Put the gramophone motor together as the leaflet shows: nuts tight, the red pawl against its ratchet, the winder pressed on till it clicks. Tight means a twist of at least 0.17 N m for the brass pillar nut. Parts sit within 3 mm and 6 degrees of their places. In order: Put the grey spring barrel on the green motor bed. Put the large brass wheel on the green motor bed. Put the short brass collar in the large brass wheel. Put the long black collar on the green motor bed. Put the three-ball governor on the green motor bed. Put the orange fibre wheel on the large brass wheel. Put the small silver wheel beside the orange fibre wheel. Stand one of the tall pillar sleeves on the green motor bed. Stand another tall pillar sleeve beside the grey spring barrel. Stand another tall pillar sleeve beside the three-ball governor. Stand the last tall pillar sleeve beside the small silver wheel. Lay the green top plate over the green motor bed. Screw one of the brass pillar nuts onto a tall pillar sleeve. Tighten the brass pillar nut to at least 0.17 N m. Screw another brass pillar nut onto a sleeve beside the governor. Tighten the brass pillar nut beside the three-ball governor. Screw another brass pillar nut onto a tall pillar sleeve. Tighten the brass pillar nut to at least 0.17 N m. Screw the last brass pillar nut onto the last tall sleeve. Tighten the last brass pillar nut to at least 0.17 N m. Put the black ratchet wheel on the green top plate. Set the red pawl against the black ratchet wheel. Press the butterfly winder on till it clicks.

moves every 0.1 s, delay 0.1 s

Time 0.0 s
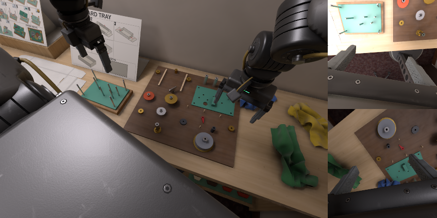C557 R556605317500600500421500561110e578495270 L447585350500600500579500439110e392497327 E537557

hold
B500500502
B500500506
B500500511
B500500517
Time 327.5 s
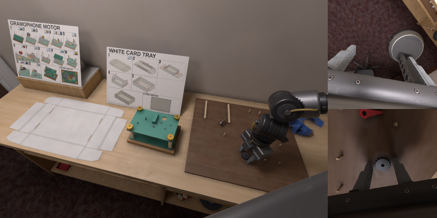C548 R588659323500600501524500403044e638558308 L373587256500600500596500528110e359499198 E483548

hold
R500500500500500500460
R500500500500500500460
R500499500500500500460
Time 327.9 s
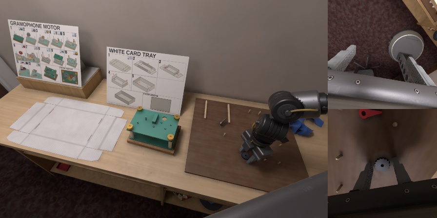C548 R588660323500600500524500403030e638558308 L373587256500600500596500528110e359499198 E483548

R500499500500500500470
hold
hold
R499495500
R499487500
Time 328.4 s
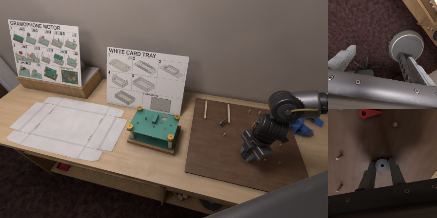C548 R588659323500600501524500403029e638558308 L373587256500600500596500528110e359499198 E483548

R488477504
R468470510
R450467515499500500500
R442470517e452482549 Le501500500
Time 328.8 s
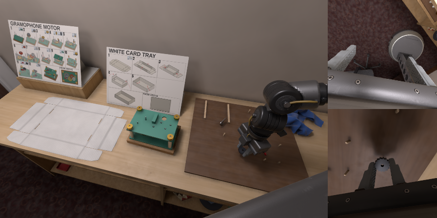C548 R577648327500600501524501403029e631554317 L372587256500600500596500528110e359499199 E483548

R440474518e446479548
R440477518500501500500
R439479518e442481537
R439481518e438476531
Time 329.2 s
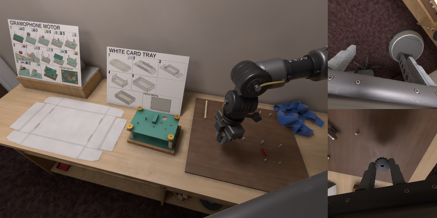C548 R552638334500600500523500403029e608545335 L373587256500600500596500528110e359499198 E483548

R439482519e438476525
R437483519e438480520
R437485518
R437486519500501501500
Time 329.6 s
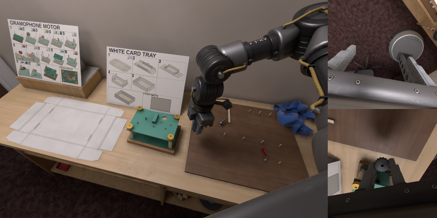C548 R527631342500600500523500403029e582537344 L373587256500600500596500528110e360499198 E483548

R438488519
R437489519
R438492519e440494500
R438494518e436488494
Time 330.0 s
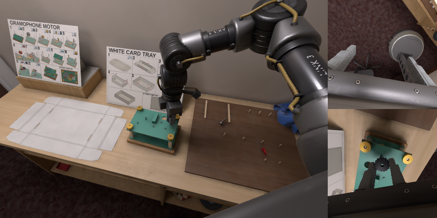C548 R501627350500600499522499402029e558535346 L373587256500600500596500528110e359499198 E483548

R444498517e441490491
R455503514
R470507510
R487510505
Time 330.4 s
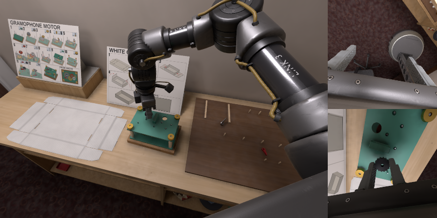C548 R482627356500600499522499403029e538534343 L373587256500600500596500528110e360499198 E483548

R498510502
hold
hold
hold
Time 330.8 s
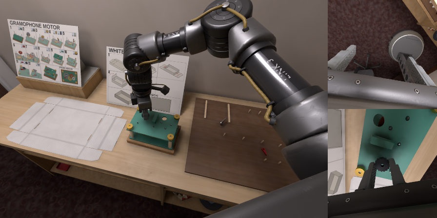C548 R481630356499600500522500402029e537536343 L373587256500600500596500528110e359499198 E483548

hold
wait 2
R501501500
R500503500
R500504500
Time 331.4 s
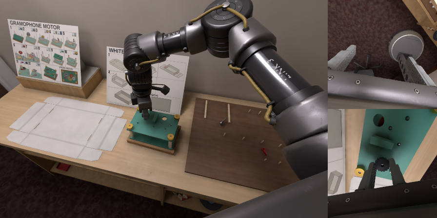C548 R482630356499600500522500402029e537536343 L373587256500600500596500528110e359499198 E483548

R500504500
R500504500
R500503500
R500503500
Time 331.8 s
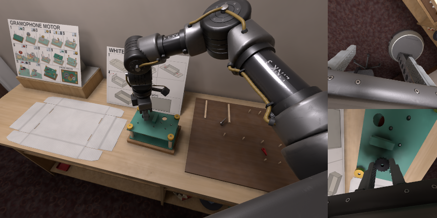C548 R481632356499600500522500402029e536538343 L373587256500600500596500528110e359499198 E483548

R500504500
R500505499
R501506500
R501506500
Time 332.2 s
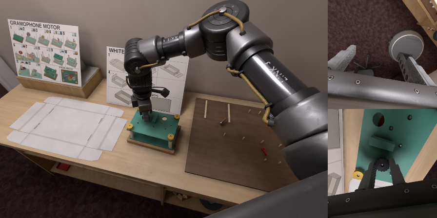C548 R481634356499600500522500402029e536539343 L373587256500600500596500528110e359499198 E483548

R500506500
R500505500
hold
R500502500
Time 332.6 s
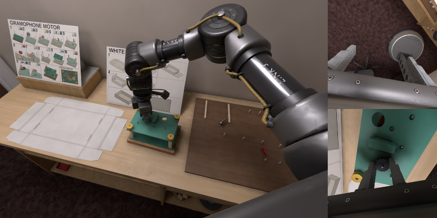C548 R481636356499600500522500403029e536541344 L373587256500600500596500528110e359499198 E483548

hold
R500502499
hold
R500500500
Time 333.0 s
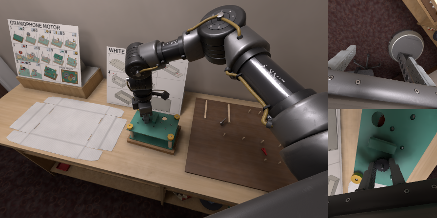C548 R481637356499600500522500402029e536541344 L373587256500600500596500528110e359499198 E483548

hold
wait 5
R500500500500501500510
R500500500500501500508
hold
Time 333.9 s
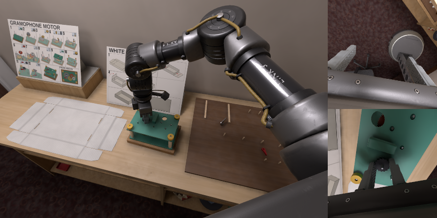C548 R481637356499600500521500402039e536541344 L373587256500600500596500528110e359499198 E483548

hold
R501497500
R501488500
R507480498500498500500
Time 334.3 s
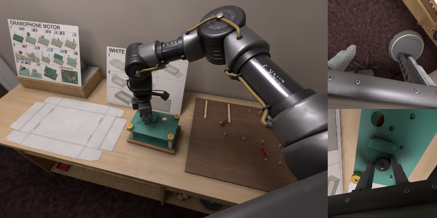C548 R482636356499600500521500402037e536540344 L373587256500600500596500528110e359499198 E483548

R521474495500493500500
R537475493500488500500
R550481491499484500500
R556490489499483499500
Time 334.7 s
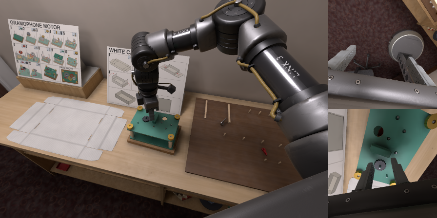C548 R492626354499600500533500405037e551532345 L373587256500600500596500528110e360499198 E483548

R559497489500482499500e554488500
R559501489500482500500e554492497
R558503488499482500500e555496495
R558505488499482500500e554501493
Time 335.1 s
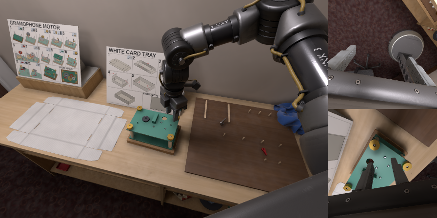C548 R515625350499600500555500417037e573528344 L373587256500600500596500528110e360499198 E483548

R558507489500482499500e553503491
R558509489500482499500e553503487
R558510488500482500500
R557510488500482500500
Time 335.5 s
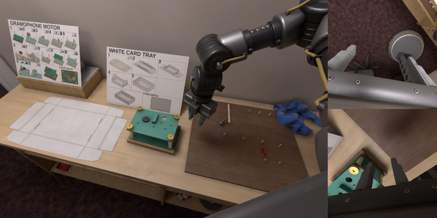C548 R539628345500600500575500434037e595530338 L373587256500600500596500528110e359499198 E483548

R558511489500482499500
R557513489500482499500e553519474
R557514489500482500500e554523468
R557515489500482500500
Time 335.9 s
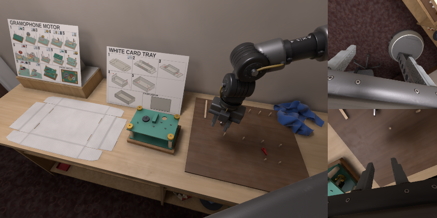C548 R562633340500600500589500455037e618538327 L373587256500600500596500528110e359499198 E483548

R557515489500482500500
R555516489500483499500
R555517489500483499500
R555519489500482500500
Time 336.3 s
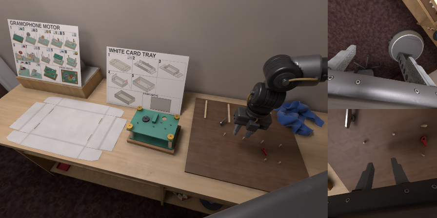C548 R585639335500600500598500479037e636546310 L373587256500600500596500528110e359499198 E483548

R553521490500483500500
R548522490500485500500
R536520493500488499500
R524518496501492499500
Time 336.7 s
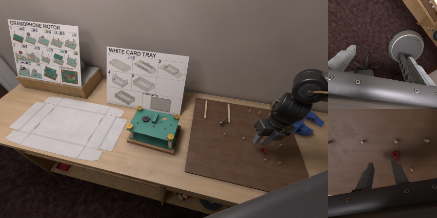C548 R605648331499600499600501501037e646553294 L372587256500600500596500528110e359499198 E483548

R511514498
R503510499500499500500
R500505500
hold
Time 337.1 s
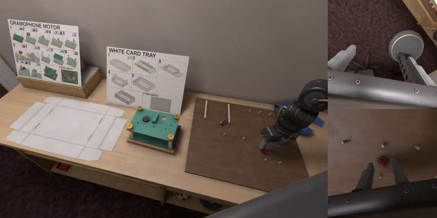C548 R610653330500600500600500506037e647554293 L373587256500600500596500528110e359499198 E483548

R500500500
R500500500
R500501500500500500490
R500505500
R500511501501501500500
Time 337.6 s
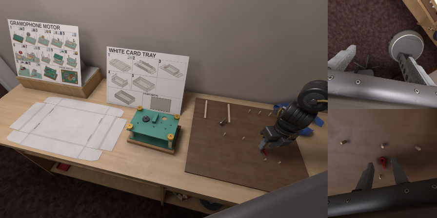C548 R610654330500600500600500506031e647554293 L373587256500600500596500528110e359499198 E483548

R500514501
R500512500
R500508500e498504502
Re499503500
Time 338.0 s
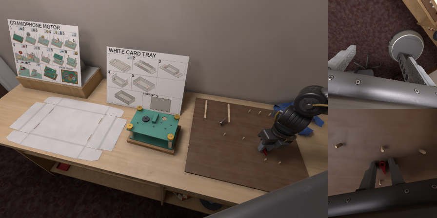C548 R610659330500600500600500505027e646554295 L373587256500600500596500528110e359499198 E483548

hold
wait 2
R500500500500500500473
hold
hold
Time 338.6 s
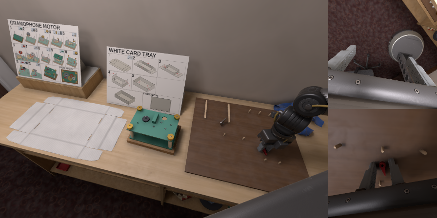C548 R610659330500600500600500505027e646555295 L373587256500600500596500528110e359499198 E483548

hold
hold
hold
R499496500
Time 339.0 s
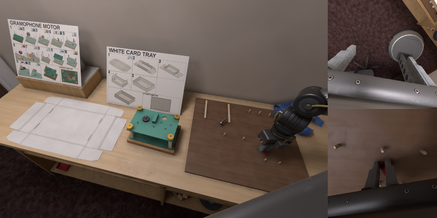C548 R610659330500600500600500505013e646555295 L373587256500600500596500528110e359499198 E483548

R499489500
R491480501500497500500
R472474504500491500500e494497512 Le500500501
R454472507500485500500
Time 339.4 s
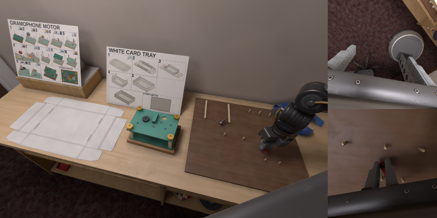C548 R605652331500600501599500510013e645554296 L372587256500600500596500528110e359499198 E483548

R446474507499482500500
R444476509499481500500e469487546 Le500500499
R442479508499481500500e464485548
R443481508500481500500e458484547
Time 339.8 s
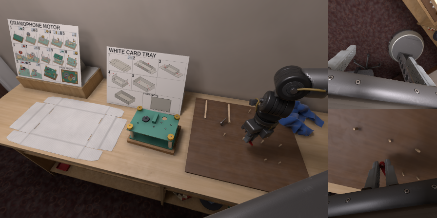C548 R583642335500600500593500536013e634549313 L373587256500600500596500528110e359499198 E483548

R442483508500481500500
R442484509500481500500
R441485508500481500500
R440485508500480501500e446483533
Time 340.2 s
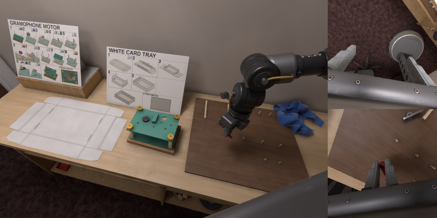C548 R559636338501600501580499560013e614544331 L373587256500600500596500528110e359499198 E483548

R441486508499480501500e442481529
R441487509500481500500e442484525
R440488509500481500500e441489521
R441491508500480501500e442492515
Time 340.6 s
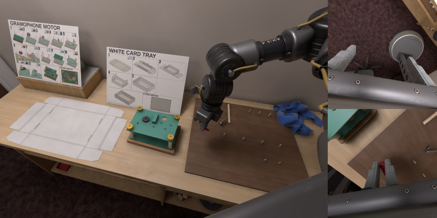C548 R535630342500600500561500580013e590538342 L373587256500600500596500528110e359499198 E483548

R440490508500480501500
R440491508500480501500
R440492509500480500500
R440494509500480500500
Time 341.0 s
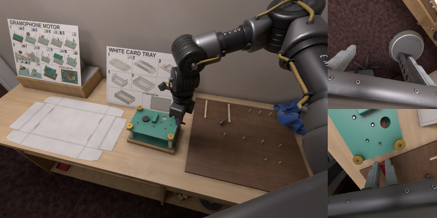C548 R510626346500600500535500594013e566534346 L373587256500600500596500528110e360499198 E483548

R440496509501480501500
R440498508501480501500
R442502508500481500500
R447506508500483500500
